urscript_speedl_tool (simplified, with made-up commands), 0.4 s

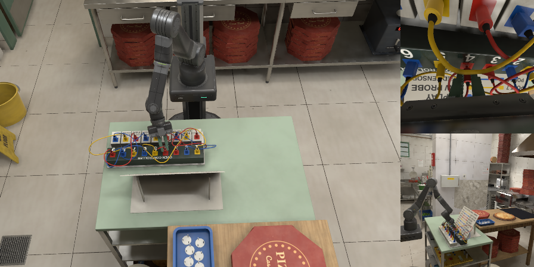R -186 1445 948, 18 80 -58, 96 0 29, 13. Base. Camera 1536, -1 81 58, 100 1 0

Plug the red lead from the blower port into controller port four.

speedl(in_tool([0.016, 0.001, 0.020, 0.01, 0.00, -0.01]), a=5)
rq_move(254)
set_base([0.000, 0.000, 0.000])
